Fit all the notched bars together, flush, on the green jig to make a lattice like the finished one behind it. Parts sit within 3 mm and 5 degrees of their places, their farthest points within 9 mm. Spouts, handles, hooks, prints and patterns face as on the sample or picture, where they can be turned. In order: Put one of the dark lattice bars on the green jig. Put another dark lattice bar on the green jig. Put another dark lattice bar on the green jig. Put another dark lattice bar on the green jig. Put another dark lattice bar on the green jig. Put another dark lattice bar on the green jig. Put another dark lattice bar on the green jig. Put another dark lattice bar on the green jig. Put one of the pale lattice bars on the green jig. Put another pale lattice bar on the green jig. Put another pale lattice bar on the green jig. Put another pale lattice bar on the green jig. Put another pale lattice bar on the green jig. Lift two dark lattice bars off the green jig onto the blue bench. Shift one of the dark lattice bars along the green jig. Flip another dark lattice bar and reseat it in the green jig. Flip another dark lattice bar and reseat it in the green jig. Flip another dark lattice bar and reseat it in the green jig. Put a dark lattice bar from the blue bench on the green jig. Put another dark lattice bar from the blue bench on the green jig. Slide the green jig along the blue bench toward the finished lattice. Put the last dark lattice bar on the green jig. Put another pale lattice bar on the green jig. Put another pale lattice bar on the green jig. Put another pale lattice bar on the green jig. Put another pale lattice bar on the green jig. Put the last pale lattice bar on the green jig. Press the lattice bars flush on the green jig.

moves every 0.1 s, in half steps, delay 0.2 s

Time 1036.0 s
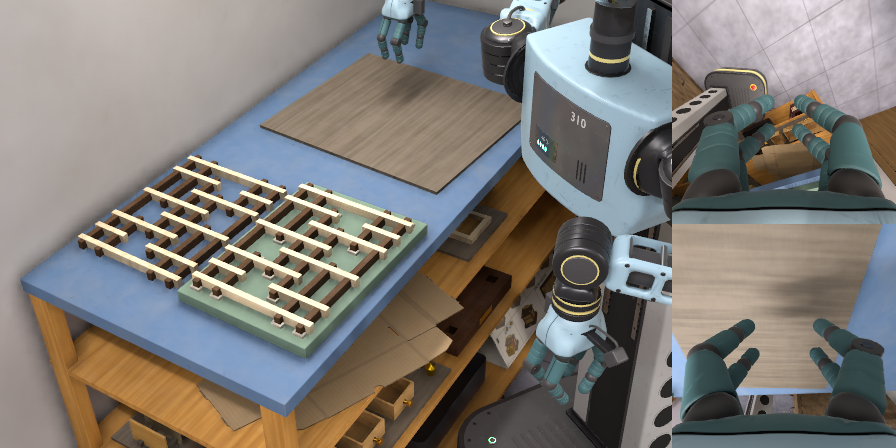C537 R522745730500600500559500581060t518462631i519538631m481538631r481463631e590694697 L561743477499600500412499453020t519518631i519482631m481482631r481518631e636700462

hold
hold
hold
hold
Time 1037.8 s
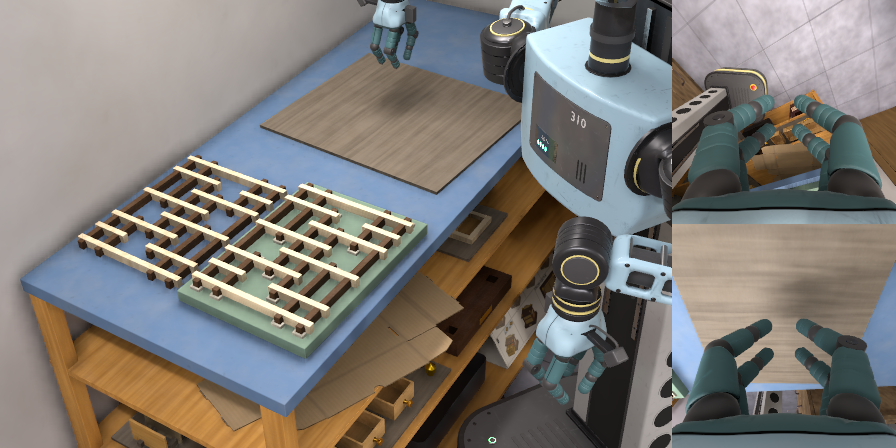C537 R516744715500600501560499580022t518481630i519519630m481519630r481481630e590693697 L561743477499600500412499453020t519518631i519482631m481482631r481518631e636700462

R449500361t500502499i500496499m500496499r500504499
R447500359t500496502i500505502m500505502r500494502e438504519
R447504359i500511505
R450510363497502501500m500507503r500492503
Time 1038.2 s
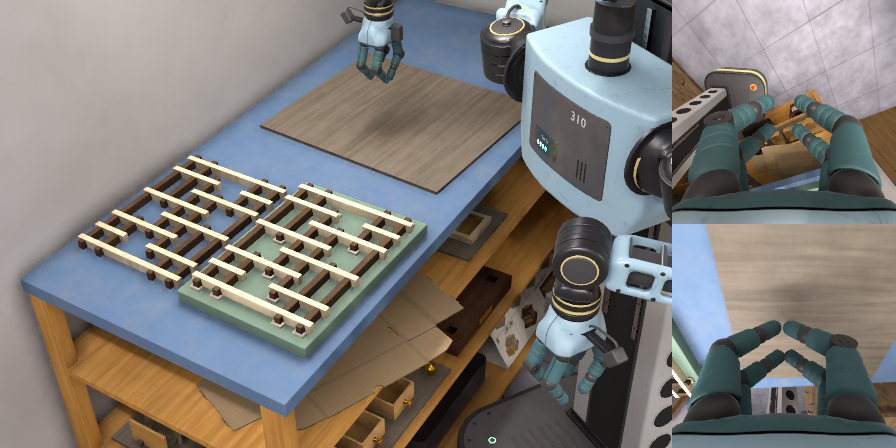C537 R508743695500600501561499580004t518488628i519508627m481509627r481492627e585693699 L561744477499600500412499453020t519518631i519482631m481482631r481518631e636700462

R451520369
R457534382
R461548397
R470564417
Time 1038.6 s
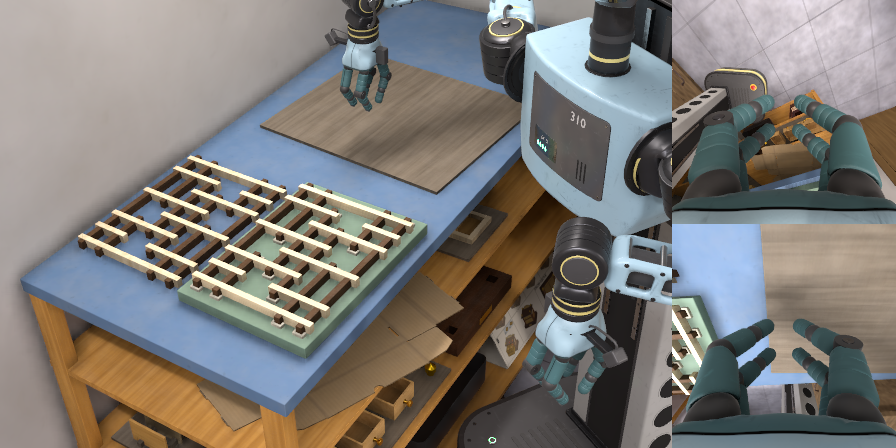C537 R500745674500600501561499579019t518482631i519517631m481517631r481482631e572693702 L561744477499600500412499453020t519518631i519482631m481482631r481518631e636700462

R477576436
R486580455
R491578473
R497568486e479510499
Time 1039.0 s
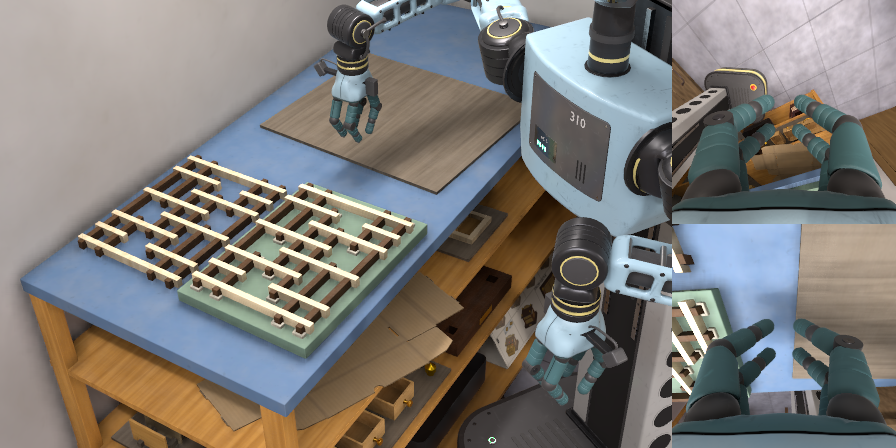C537 R494755661500600500561499579019t518482631i519518631m481518631r481482631e559693702 L561744477499600500412499453020t519518631i519482631m481482631r481518631e636700462

R499558494
R501542498
R502530501
R503518499
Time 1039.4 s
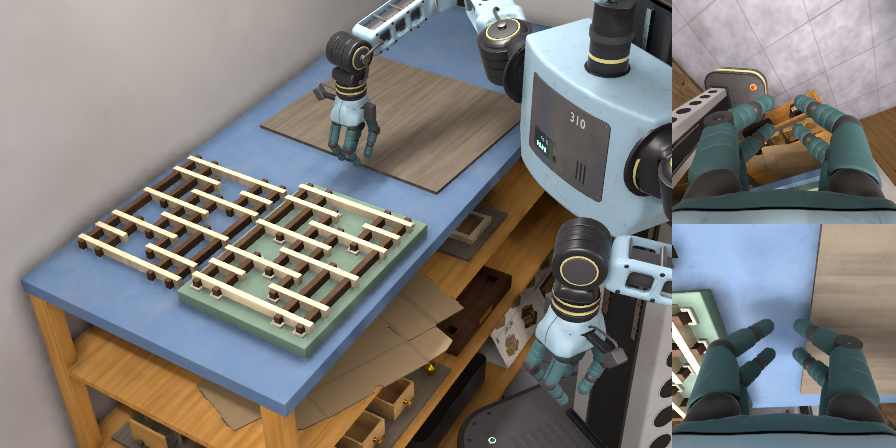C537 R493766658500600500561500579019t518482631i519518631m481518631r481482631e554695702 L561744477499600500412499453020t519518631i519482631m481482631r481518631e636700462

R503510499
hold
hold
hold
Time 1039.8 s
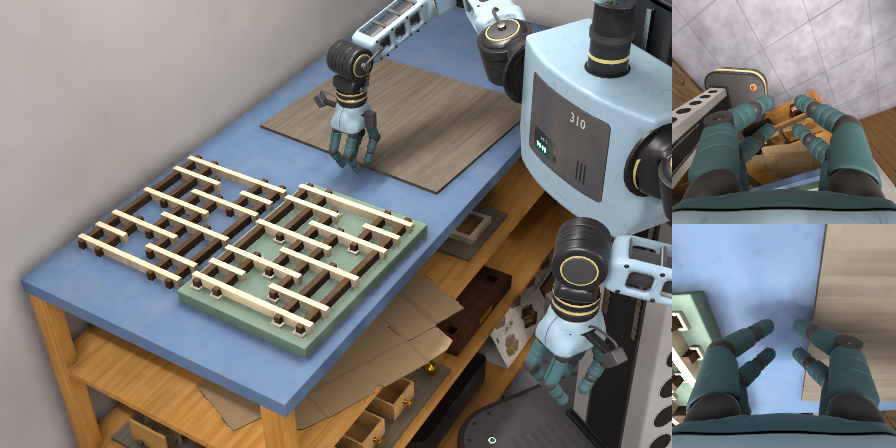C537 R493769658500600500561500579019t518482631i519518631m481518631r481482631e553695702 L561744477499600500412499453020t519518631i519482631m481482631r481518631e636700462

hold
hold
hold
R503498502
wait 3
R500510500
R499522502
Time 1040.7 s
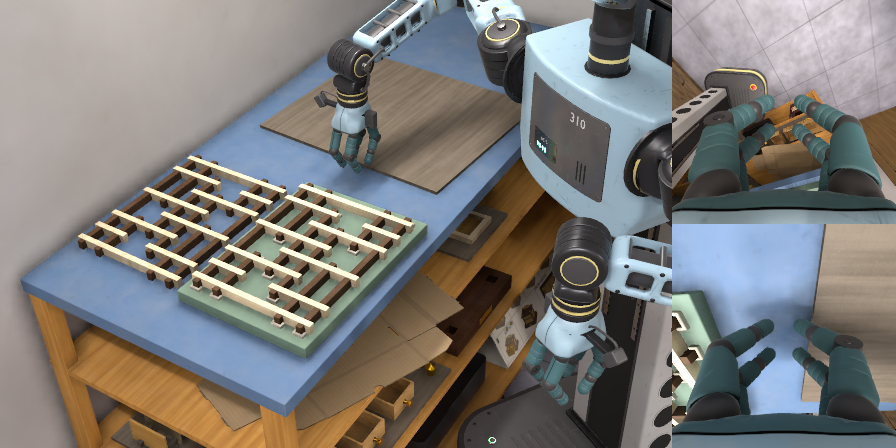C537 R494769658500600500561500579019t518482631i519518631m481518631r481482631e553695702 L561744477499600500412499453020t519518631i519482631m481482631r481518631e636700462

R499534502
R500536500
R502530501500502500500
R502522501
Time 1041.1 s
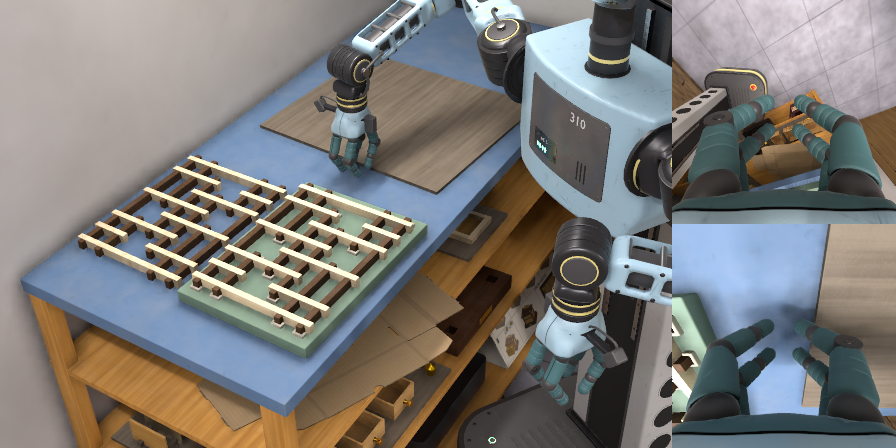C537 R493773658500600500561500579019t518482631i519518631m481518631r481482631e552695702 L561744477499600500412499453020t519518631i519482631m481482631r481518631e636700462

R504514505
R505508508500500500500
R506504516
R508502524
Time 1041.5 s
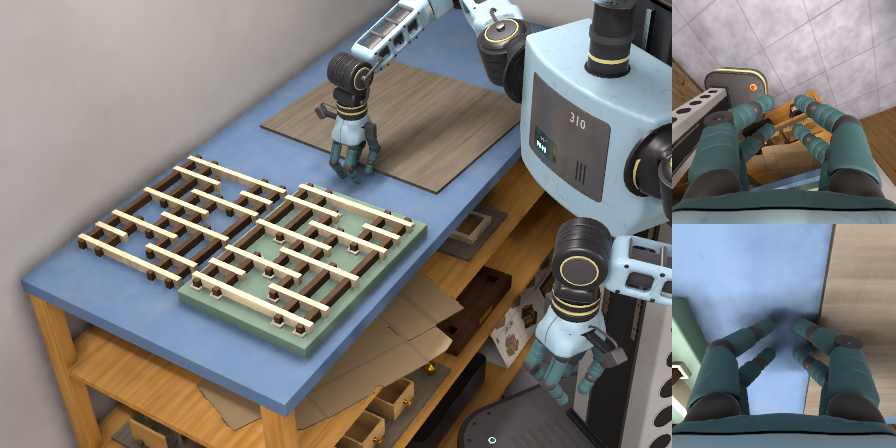C537 R493776659500600500562500579019t518482631i519517631m481518631r481482631e551695701 L561744477499600500412499453020t519518631i519482631m481482631r481518631e636700462

R512502534
R515502540i500503500
R517502544m500502500
R518502547i500504501m500503501
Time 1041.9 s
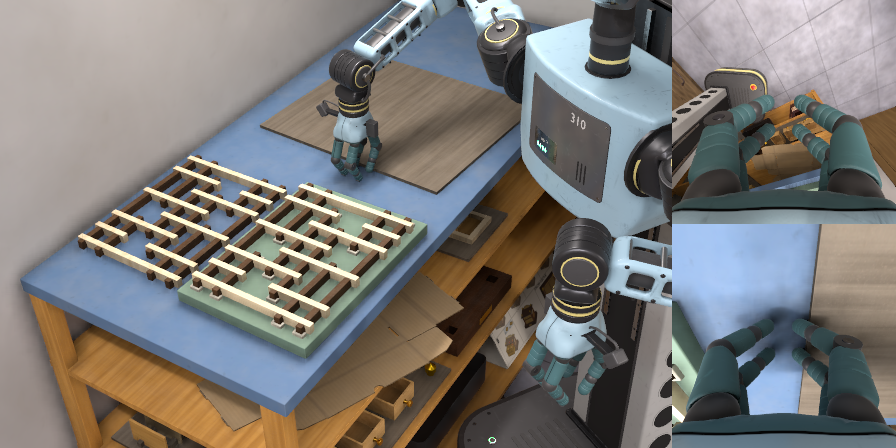C537 R494776662500600500562500579018t518482631i519516631m481516630r481482631e553694702 L561744477499600500412499453020t519518631i519482631m481482631r481518631e636700462

R518502547m500503501
R518502547m500503501r500501500
R515502543m500503501e528496501
R513502539i500503501e528498501
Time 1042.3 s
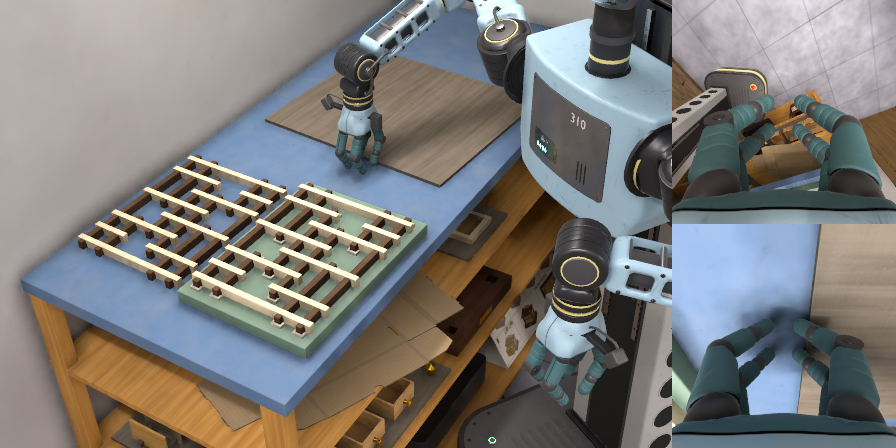C537 R497776668500600500562500579019t518482631i519517631m481517631r481482631e558692702 L561744477499600500412499453020t519518631i519482631m481482631r481518631e636700462

R511502531m500504501
R509502523
R504502512
R502500504
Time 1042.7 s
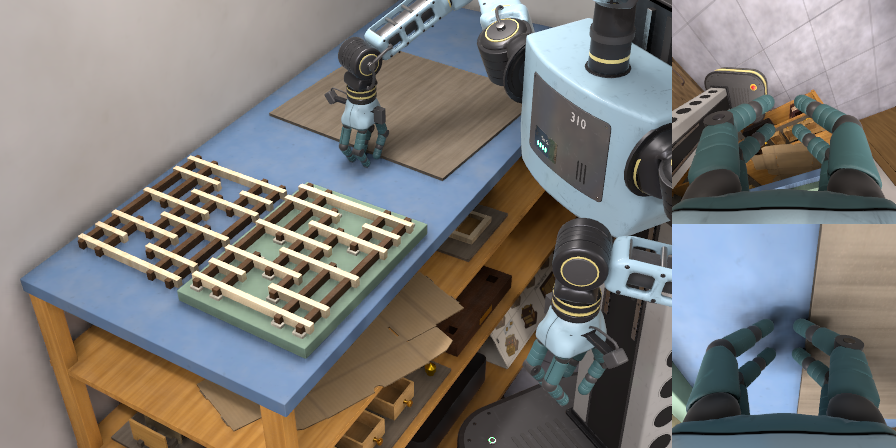C537 R499776674500600500562500579019t518482631i519518631m481517631r481482631e562692702 L561744477499600500412499453020t519518631i519482631m481482631r481518631e636700462

R500500500
hold
Ri500503501m500504501r500499500
hold
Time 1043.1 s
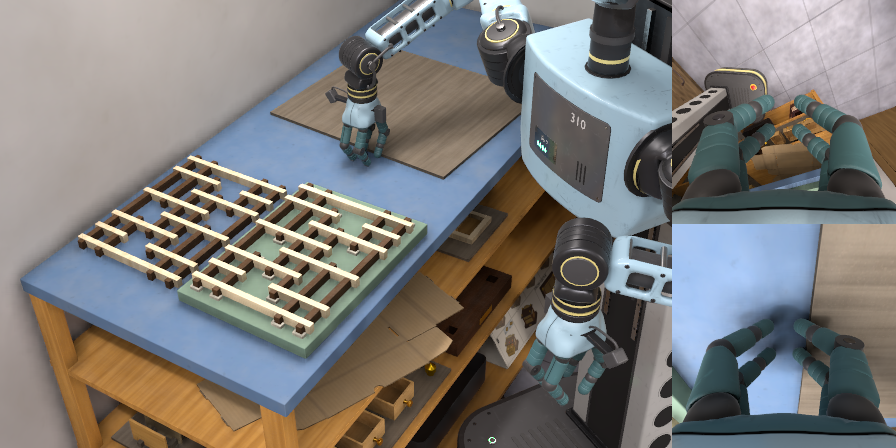C537 R499776674500600500562500579020t518482631i519518631m481518631r481482631e563691702 L561744477499600500412499453020t519518631i519482631m481482631r481518631e636700462

Rm500503501
Ri500502501
R502500501m500502501
R502494501
R502484501
R502462501i500501500
R501440498t500494500i500505499m500505500r500494500
R500418496t500482500i500516499m500516499r500482500
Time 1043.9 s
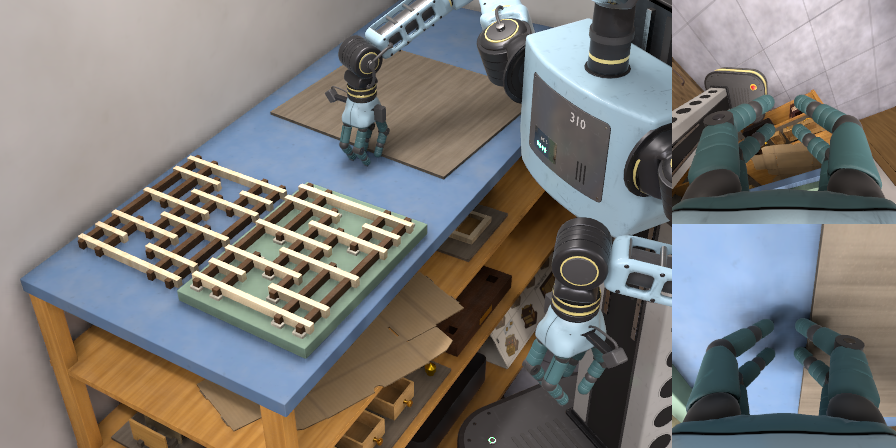C537 R499775674500600500562500579022t518482631i519520632m481520632r481482631e563691702 L561744477499600500412499453020t519518631i519482631m481482631r481518631e636700462

R498404492t500481500i500517499m500517499r500481500e523498501
R497394486e516500501
R496390481e504504500
R495390478i500503500e494504501
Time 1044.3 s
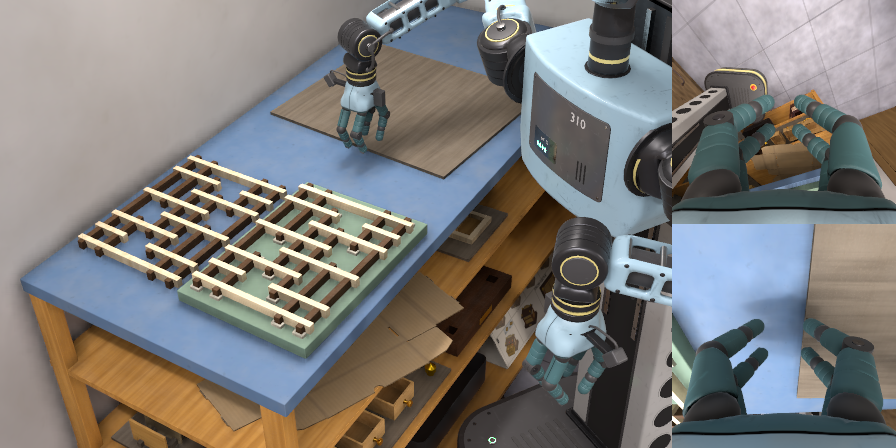C537 R498764674500600500562500579046t518468631i519531631m481531632r481469631e567690702 L561744477499600500412499453020t519518631i519482631m481482631r481518631e636700462

R493392477e485508502
R494402480
R495416482
R497436486
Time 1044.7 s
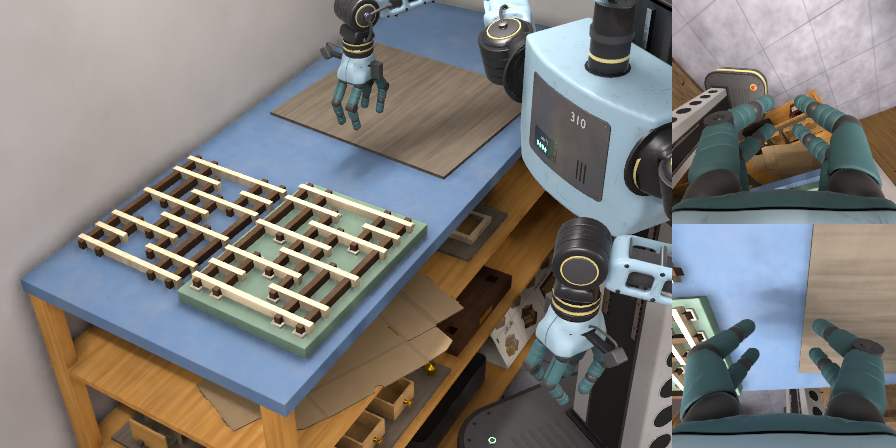C537 R497748671500600500562500579059t518462631i519537631m481538631r481462631e567691702 L561744477499600500412499453020t519518631i519482631m481482631r481518631e636700462

R498454489
R500472493
R500484496
hold
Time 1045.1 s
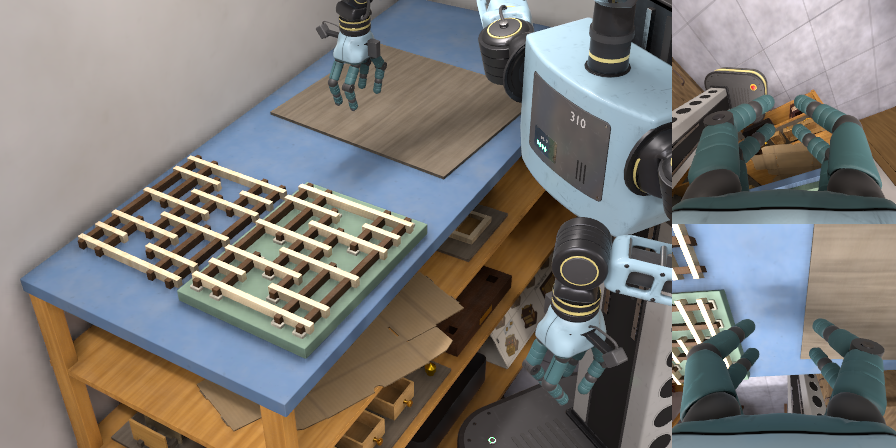C537 R497736668500600500562500579059t518462631i519538631m481538631r481462631e564691702 L561744477499600500412499453020t519518631i519482631m481482631r481518631e636700462

hold
hold
hold
hold
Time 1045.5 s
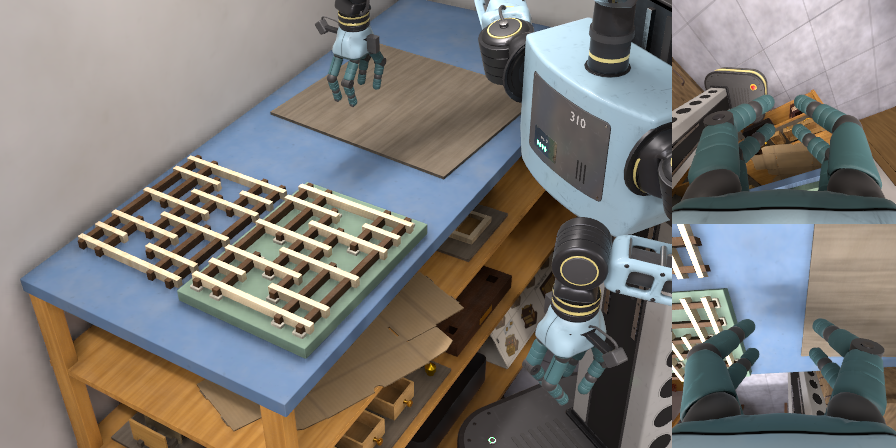C537 R496734668500600500562500579059t518462631i519538631m481538631r481462631e563691702 L561744477499600500412499453020t519518631i519482631m481482631r481518631e636700462

hold
hold
hold
hold
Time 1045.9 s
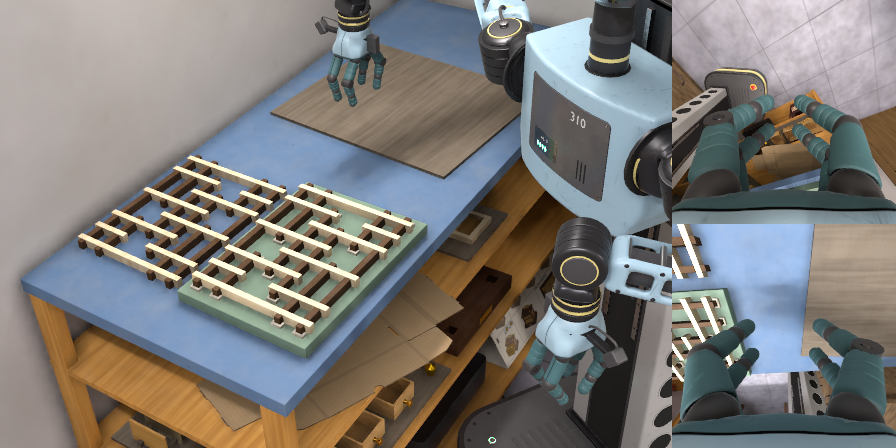C537 R496734668500600500562500579059t518462631i519538631m481538631r481462631e563691702 L561744477499600500412499453020t519518631i519482631m481482631r481518631e636700462

hold
hold
hold
hold
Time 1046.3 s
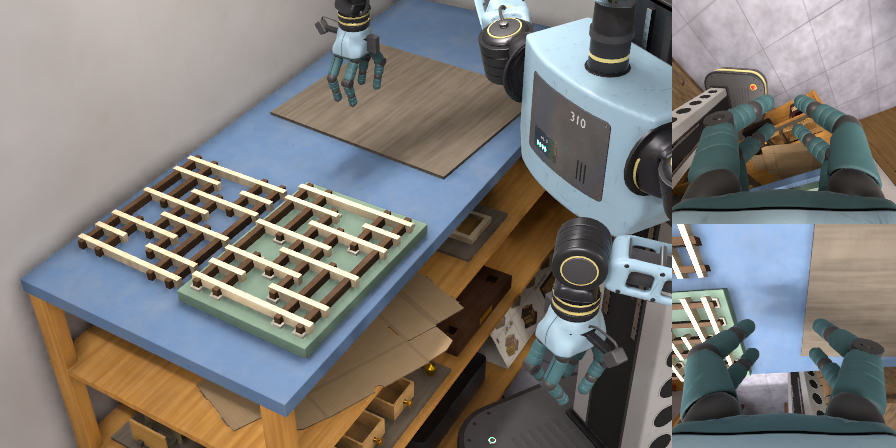C537 R496734668500600500562500579059t518462631i519538631m481538631r481462631e563691702 L561744477499600500412499453020t519518631i519482631m481482631r481518631e636700462

done
